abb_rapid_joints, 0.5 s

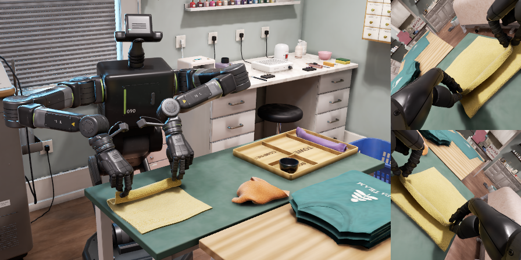R joints 103 52 -93 97 78 -55 24, 596 -209 54, -1 0 -100, 90 43 -1, 0, tips 15 35 125, 24 50 126, 6 51 125, -10 42 57, -22 41 51. L joints 116 14 -106 98 65 -73 92, 550 -19 55, 0 0 -100, -100 -2 0, 0, tips 16 -38 125, 24 -51 126, 6 -51 125, -10 -41 57, -22 -41 52. Torso joints 173. Base. Camera 1891 -526 738, -86 37 -34, 39 92 1
T_ROB_R: MoveAbsJ [103.4,51.7,-92.6,97.0,77.8,-55.3,24.4], vmax, fine, tool0;
T_ROB_R: g_MoveTo 0.1;
T_ROB_R: Set_thumb [15.2,35.4,125.1];
T_ROB_R: Set_index [24.4,50.3,125.6];
T_ROB_R: Set_middle [6.2,50.6,124.8];
T_ROB_R: Set_ring [-9.6,41.6,56.6];
T_ROB_R: Set_little [-21.6,41.1,51.5];
T_ROB_L: MoveAbsJ [115.6,13.8,-106.5,97.9,65.1,-73.3,92.0], vmax, fine, tool0;
T_ROB_L: g_MoveTo 0.0;
T_ROB_L: Set_thumb [15.8,-38.2,124.8];
T_ROB_L: Set_index [23.8,-51.0,125.8];
T_ROB_L: Set_middle [6.5,-51.5,124.7];
T_ROB_L: Set_ring [-9.7,-40.8,57.0];
T_ROB_L: Set_little [-21.6,-41.1,51.5];
Set_torso [172.6];
Set_base [0.0,0.0,0.0];

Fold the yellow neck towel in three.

T_ROB_R: MoveAbsJ [101.2,49.0,-94.5,92.8,76.5,-51.5,23.7], vmax, fine, tool0;
T_ROB_R: g_MoveTo 0.0;
T_ROB_R: Set_thumb [21.2,81.2,98.4];
T_ROB_R: Set_index [17.0,28.7,114.2];
T_ROB_R: Set_middle [4.0,31.2,112.3];
T_ROB_R: Set_ring [-10.6,43.0,55.6];
T_ROB_R: Set_little [-21.4,41.5,51.1];
T_ROB_L: MoveAbsJ [112.4,13.6,-108.2,94.7,62.1,-70.5,91.1], vmax, fine, tool0;
T_ROB_L: Set_thumb [22.0,-82.8,97.6];
T_ROB_L: Set_index [17.5,-28.2,113.3];
T_ROB_L: Set_middle [4.3,-32.3,111.8];
T_ROB_L: Set_ring [-10.7,-43.6,55.4];
T_ROB_L: Set_little [-21.3,-41.1,51.4];
Set_torso [174.1];
Set_base [0.0,-0.1,0.0];
